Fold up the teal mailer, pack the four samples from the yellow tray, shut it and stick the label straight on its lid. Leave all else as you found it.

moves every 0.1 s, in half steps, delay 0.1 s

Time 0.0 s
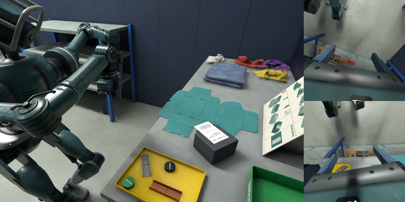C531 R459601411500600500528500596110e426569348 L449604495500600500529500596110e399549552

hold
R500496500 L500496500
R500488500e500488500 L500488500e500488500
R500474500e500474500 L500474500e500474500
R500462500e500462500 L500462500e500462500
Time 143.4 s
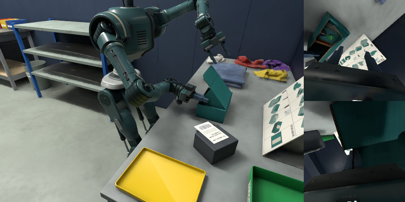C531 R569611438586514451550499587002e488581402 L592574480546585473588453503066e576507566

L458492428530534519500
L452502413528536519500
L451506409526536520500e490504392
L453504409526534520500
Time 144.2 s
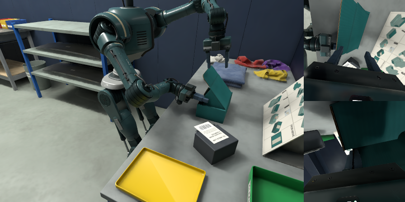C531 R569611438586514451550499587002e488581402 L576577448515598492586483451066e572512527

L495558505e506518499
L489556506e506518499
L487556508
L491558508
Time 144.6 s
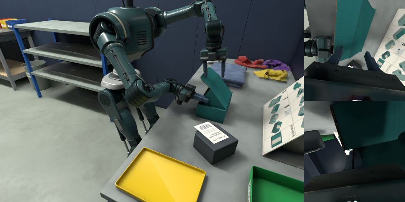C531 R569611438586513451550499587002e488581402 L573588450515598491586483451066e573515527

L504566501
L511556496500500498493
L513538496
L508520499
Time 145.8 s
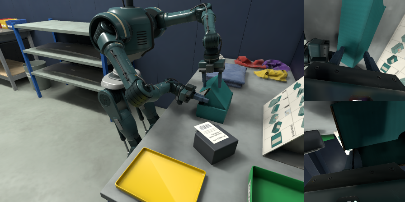C531 R570611438586514450550499587007e488581402 L574600450515599491586483451060e574522525

hold
hold
R491502506500502500500
R473504517500504500500
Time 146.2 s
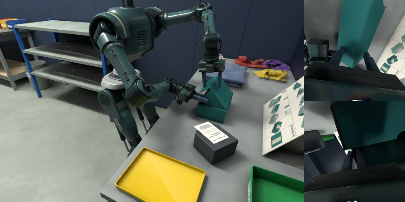C531 R569611439586513450551499586013e488582402 L574600450515599491586483451060e574522525

R458504528
R449502532500502500500e494516511
R452500517500496502500e487502494
R462500495501486508500e470482467
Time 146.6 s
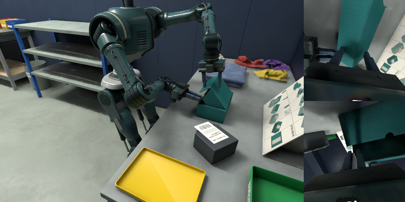C531 R559611445585514450551499586013e486585403 L574600450515599491586483451060e574522525

R474498470502478512487e452458440
R482494457503470516500e442434427
R500494457504460520500e435414424
R522498467505450526500e439400432
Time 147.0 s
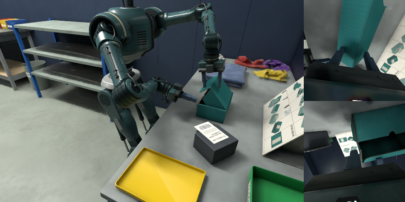C531 R555610437592525470531502595000e474572389 L574600450515599491585483451060e574522525

R536502475505442530500e445394445
R539502479506438531500e456398459
R546502485505448528500
R563508499503470516500
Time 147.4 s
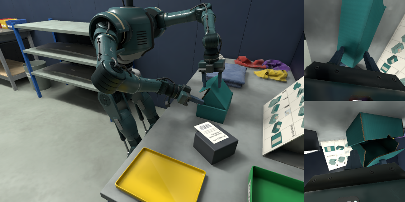C531 R563611433589544509490501599000e467552380 L573600450515599491585483451060e574522525

R560516507501486508500
R532524506
R508524501
R500526500
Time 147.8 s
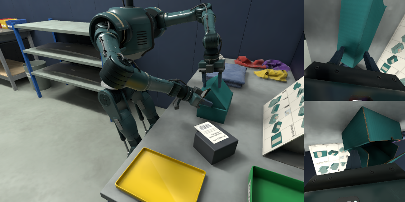C531 R571615434587547514484500599000e473553382 L574600449515599491586483451060e574522525

R500520500
hold
R500516498
hold
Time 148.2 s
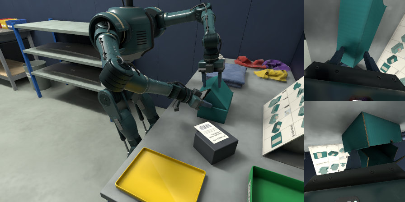C531 R571616434588546515483500599000e473555382 L573600450515598491586483451060e574522525

hold
L512510500500498500494
L520516500500498500492
L522522500499498496500
L520526498499498494500
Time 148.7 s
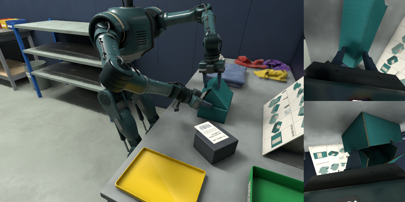C531 R571615434588545515483500599000e473555382 L575602449514599491586483452052e575524525

L514528497499500492500e497502494
L512526498496500491500
L510522498494500489500
L506520499494498487503
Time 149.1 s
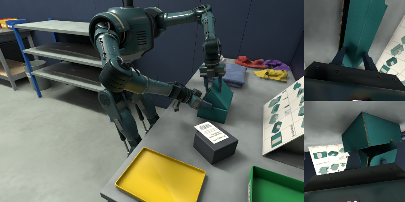C531 R571616434588546515483500599000e473555382 L576606449519597489585478452052e574524524

hold
L504506499497500496495
hold
L504502499500500500494
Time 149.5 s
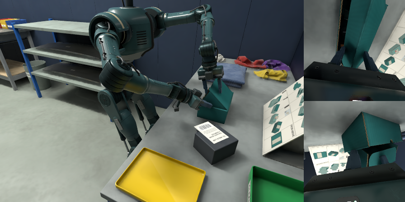C531 R571616434588546515483500599000e473555382 L577608449524596486584472453053e574524524

hold
hold
L499512504496500489500
L493518507490500479495
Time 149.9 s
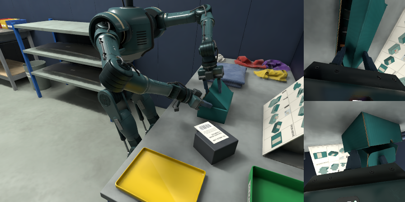C531 R571616434588546515483500599000e473555382 L577608449525596486584471454051e574524524

L491520508488500478500
L489518508491500483500
L487516508
L485514509
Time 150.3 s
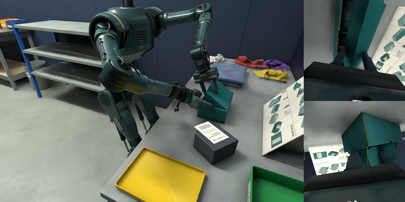C531 R571616434588546515483500599000e473555382 L575612450538590478578456456049e574523523

L483514509509500515500
L483514509518500529509e502508502
L483514509521500537500
L485516509521500537520
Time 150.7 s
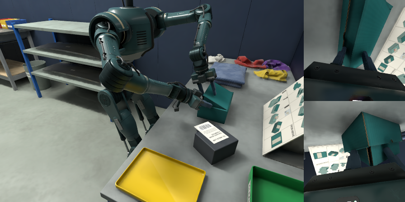C531 R571616434588546515483500599000e473555382 L571614452527595485583469453056e574525524

L491518508519500535500
L495520505518500531511
L498524502513500524500
L502526498507500515500
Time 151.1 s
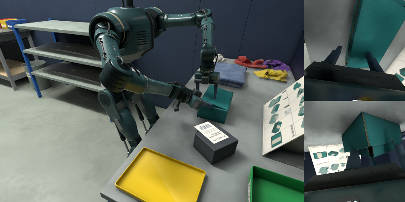C531 R571616434588546515483500599000e473555382 L569617454505600498587495451077e575532523

L504518497
hold
hold
R500502498 L504490497
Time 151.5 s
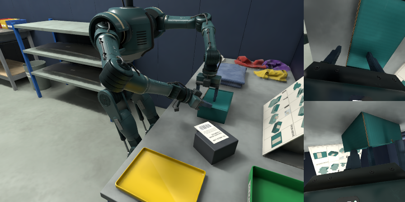C531 R571616434588546515483500599000e473555382 L569619454500600499587499451077e575534523

R500490498 L504478497
R500488500e491500498 L502480500
Re478528502
Re470542503
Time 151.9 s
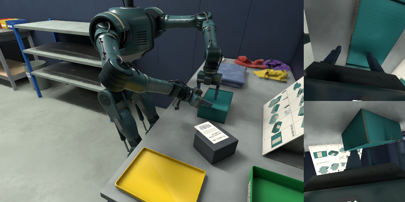C531 R571614434587547514484500599000e471556382 L570616453500600499587499451078e575532523

R500502498e469548508
Re469550510
Re470548512
Re472548515
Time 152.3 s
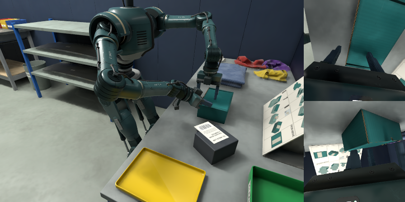C531 R571614434587547514484500599000e464566384 L570616453500600499587499451078e575532523

Re473548517
R500502500e475548519
Re476548523 L500500500
R500502502e476548527
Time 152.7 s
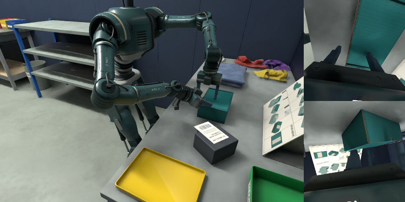C531 R571614434587547514484500599000e459576388 L570616453500600499587499451078e575532523

R498502502500500500500e477550531
Re478552533
Re481552538
R500500502500500500500e482552544
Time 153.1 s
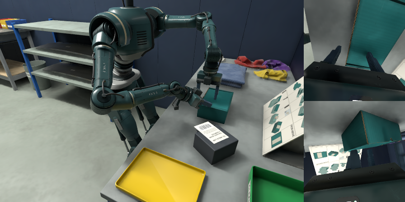C531 R571614434587547514484500599000e454587395 L570616453500600499587499451078e575532523

Re485554550
Re486556555
Re489556561
Re492554569
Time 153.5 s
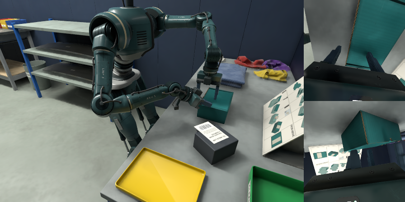C531 R571614434587547514484500599000e451598406 L570616453500600499587499451078e575532523

R500500502e496552576
R500500502500500500500e501550581
R500500502498500500532e506548588 L500500500500500500460
R498478498481504506500e522534573 L505476505502500500460e501480504
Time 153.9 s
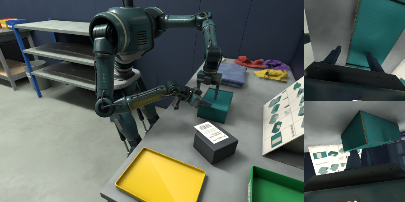C531 R571614434587547514484500599000e451609423 L570616453500600499587499451077e575532523

R493442495458514514500e545516545 L512442512500500500460e503460518
R485428486442522519500e558504518 L531442527500500502460
R478440482438524519500e558498506 L555468547500500502466
R473462474438524519500e543496500 L570490558
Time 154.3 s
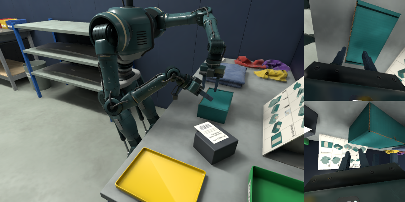C531 R568602432581557484494535594032e461611429 L576606459500600500587500451040e577526530

R466484472438524519500 L572498562
R462498470437522522500 L572502562
R462500468437522522500 L572502560
R462500468438522519500 L574502560e509502551
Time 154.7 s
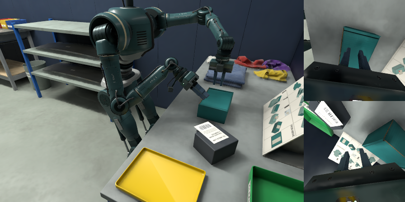C531 R560600425567552447500572569032e464610428 L592606472500600500587500451024e581527543

R460500471438522519500 L572500560e508500541
R456504469438522519500 L551500544
R451512466438522519500e479500496 L522500520
R444538459452518515500
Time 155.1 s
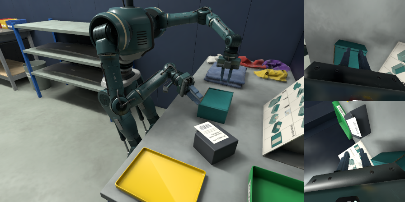C531 R551601419550529418496595531032e462609426 L603606481500600500587500451024e582527550

R439564454467512510500
R455556466481506506500
R479526486
hold
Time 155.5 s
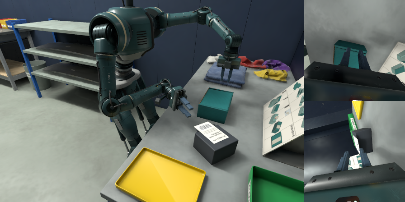C531 R542611412544517412493599515032e452609423 L602606481500600500587500451024e582527549

hold
R523516480
R543532460
R546530451
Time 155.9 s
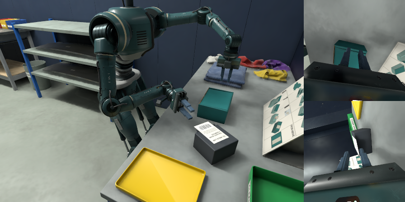C531 R547614408544517412493599515032e455608423 L602606481500600500587500451024e582527549

R535518457
R525506461
R518500466
R511496480
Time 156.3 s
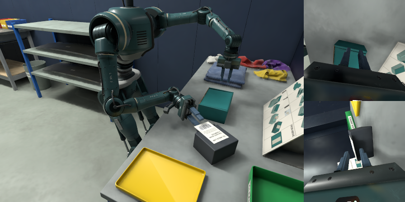C531 R553617399544517412493599515032e458607420 L602606481500600500587500451024e582527549

R503494493
R500494500
hold
hold
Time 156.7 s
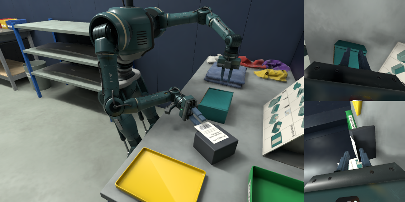C531 R553616399544517412493599515032e458607420 L602606481500600500587500451024e582527549

R500500500500502500468
hold
hold
hold
hold
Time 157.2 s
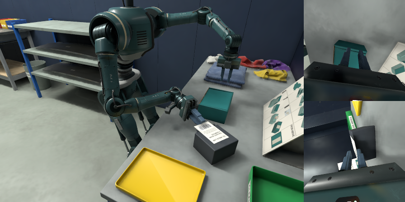C531 R553616399543517412493599516008e459607420 L602606481500600500587500451024e582527549

hold
R500496498
R503480493e503492485
R507464484
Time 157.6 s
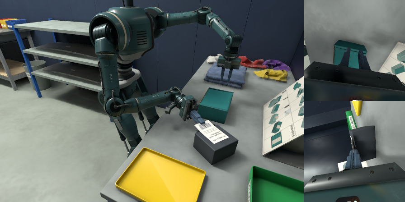C531 R553615399544517412493598516000e459606419 L602606481500600500587500451024e582527549

R512458475
R513460473
R512458477
R510456478
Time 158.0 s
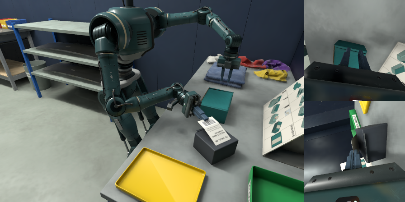C531 R555606394543517412493599516000e462604416 L602606481500600500587500451024e582527549

R510454478
R511460480
R506474487
hold
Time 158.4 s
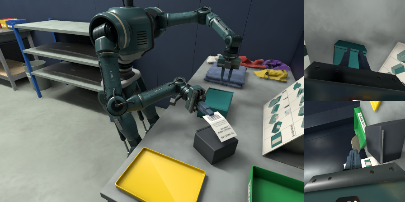C531 R558598389544517412493599515000e464602413 L602606481500600500587500451024e582527549

R500498500
hold
R503500506500498500500
R515502538500490500500
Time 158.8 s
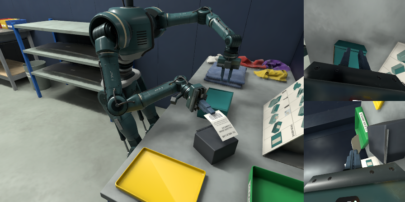C531 R558597389544517412493599515000e464602413 L602606481500600500587500451024e582527549

R528504574500480500500
R535504593500476500500
R536504595500474500500e520508521
R535502593500474500500
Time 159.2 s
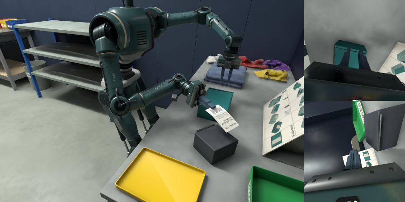C531 R563598405555517419491599514000e467604418 L602606481500600500587500451024e582527549

R533502594500474500500
R534502595500476500500
R536504595500476500500
R535504593500476500500
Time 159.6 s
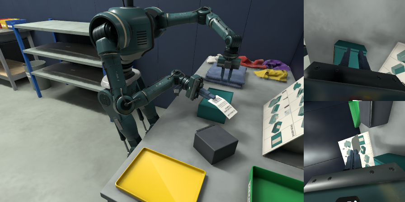C531 R570598425569517430488599512000e472606424 L602606481500600500587500451024e582527549

R533506592500476500500e527502524
R533508594500476502500
R533512594500478502500
R531516594500480500500
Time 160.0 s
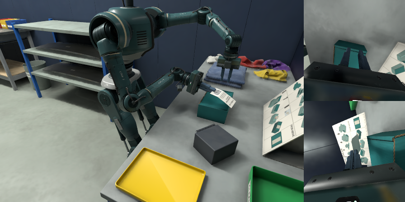C531 R577599445580517443486598510000e477607431 L602606481500600500587500451024e582527549

R528516586500482500500
R518510554500488500500
hold
R500502502
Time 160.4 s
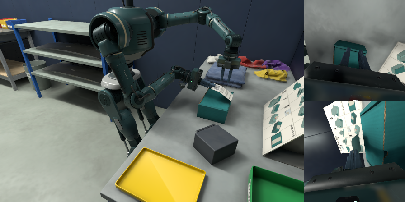C531 R582602460586517451485599508000e481608436 L602606481500600500587500451024e582527549

hold
hold
hold
R500500498
hold
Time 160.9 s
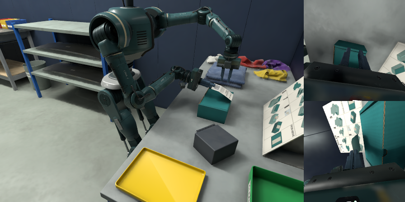C531 R582602459586517452485598508000e480608436 L602606481500600500587500451024e582527549

hold
hold
R488506502
R480514504 L499500492500500500484
R484524503 L488502455
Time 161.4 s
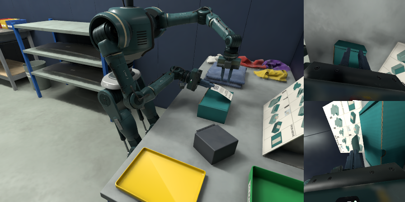C531 R580603460586517452485598508000e479608436 L602606480500600500587500451021e582527549

R494530501 L476502415
R496530501 L471504396
R492528503e493502497 L468506394e471516400
R489524506 L466524403e464522403
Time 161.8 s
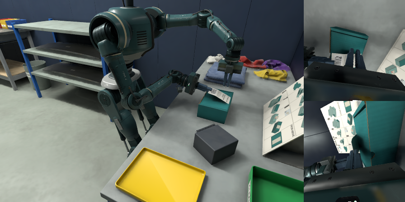C531 R578609460586517452485598508000e476609436 L597607461500600500587500451007e578531530

R491522504 L468538416
R494516503 L479540451
L493530483
L502524500
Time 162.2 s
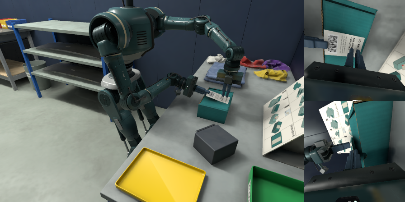C531 R577613461586517452485598508000e475609436 L592615449500600500587500451007e573537518

L502524502
L502522500
R500500500500500500514 L500520500
R500498500500500500510 L500514502
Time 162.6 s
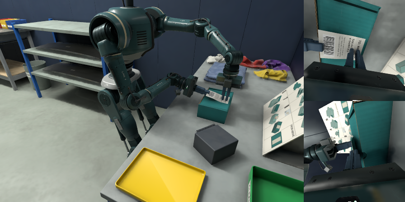C531 R577613461586517452485598508004e475609436 L593619449500600500587500451007e572540518

R500496500
R494496503
R489498506
R491500506
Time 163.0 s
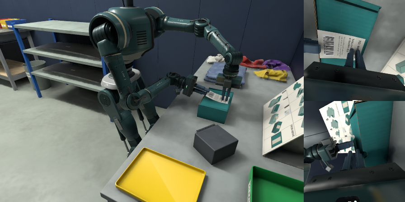C531 R576612462586517452485598508010e475610436 L593619449500600499587499451007e572540518

hold
hold
hold
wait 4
R482496511
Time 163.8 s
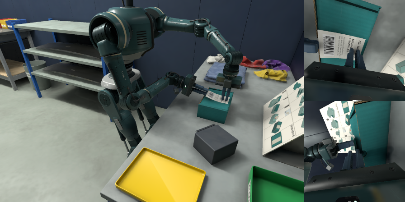C531 R575612462586517452485599508010e474610436 L593619449500600499587499451007e572540518

R462490523500500500540
R448478526502500500540
R450466517502500502540 L498506502502500500521
R459464487503500508540 L494486503
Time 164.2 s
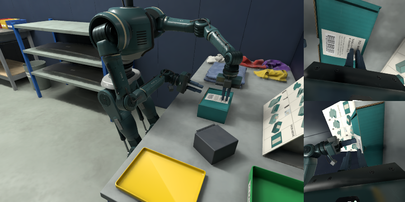C531 R566607467586518452484598509028e469612438 L593619449501600499587499451007e572540518

R471466454506500511540e483494462 L487466508
R476470437506502513540e483488452 L474464515
R478470433508502513534e483486452 L458480524
R478470433509500515500 L450494529
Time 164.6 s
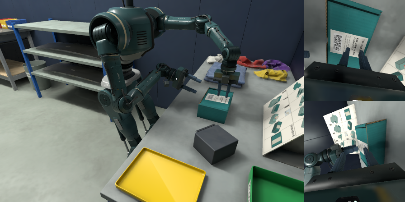C531 R560601455584528453476596514064e465610429 L587613452501600500587499451028e575534523

R478472433509500515500 L454500529e511478526
R479470433506500513500 L471510518e504488513
R480472437506502513500 L489520506
R487484460 L498524500
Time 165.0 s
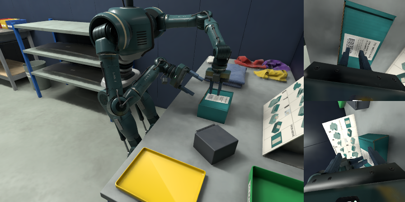C531 R555594441580539455466592519080e462606419 L580615456501600500587500451028e576532526

L500524500
R500500500500500500500 L500524500
L500524500
hold
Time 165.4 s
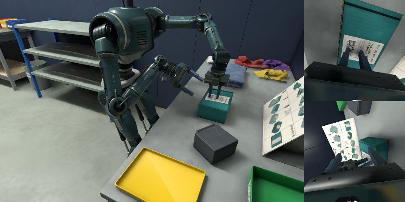C531 R555594439580541455465591520080e462605418 L580619456501600500587499451027e576535525

L500504502500500500540
L501468508500500502540
L507426517500500502540e507452527
L517412546500500500538
